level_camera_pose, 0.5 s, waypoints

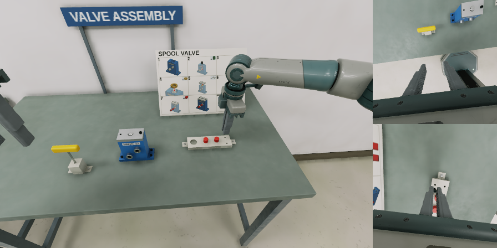R 158 497 492, 0 100 1, 11 1 -99, 9. L -356 265 234, 0 100 0, 100 0 8, 48. Camera 561, 0 69 73, 100 0 0
R540624373500600501511501401009 L411566308500600500600500508048

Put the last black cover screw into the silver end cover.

R507609366500600501583501444000
